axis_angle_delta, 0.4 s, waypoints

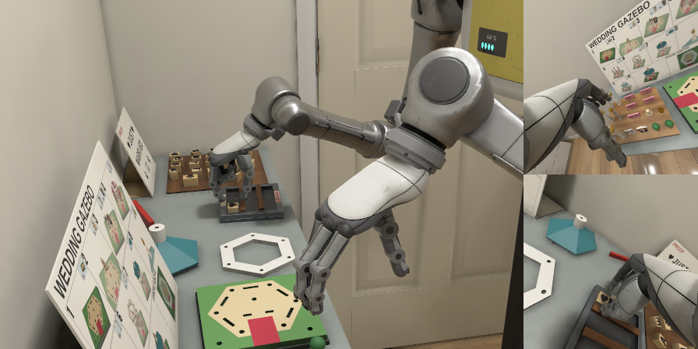R 471 -405 54, -1 -1 -100, 93 -38 0, 18, tips 15 27 134, 17 73 136, 7 49 68, -11 47 60. L 552 200 218, 0 0 -100, -100 0 0, 104, tips 9 10 133, 25 -112 135, 6 -113 135, -11 -113 131. Base. Camera 866 688 596, -36 -84 -39, -91 41 -5

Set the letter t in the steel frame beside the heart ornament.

right position: 0.0 -6.4 1.8; rotation: 0.01 0.05 -1.00 2.0; gripper: 1.5; thumb: 0.1 0.2 0.0; index: 0.0 0.0 0.0; middle: 0.0 -0.1 1.0; ring: 0.0 -0.3 1.0
left position: 0.0 0.0 0.0
base: 0.0 0.0 0.0
